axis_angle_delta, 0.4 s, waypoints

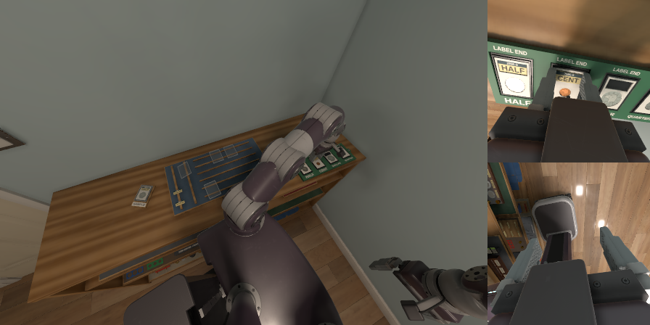R 304 -175 192, 0 0 -100, 0 -100 0, 94. L 566 291 29, 0 0 -100, 99 -14 0, 40. Base. Head 59 56. Camera -21 61 737, 29 47 -83, 85 -52 0

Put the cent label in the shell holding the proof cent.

right position: 0.0 0.0 0.0
left position: 0.0 0.0 0.0; gripper: 4.6
base: 0.0 0.0 0.0
head: -0.1 0.0
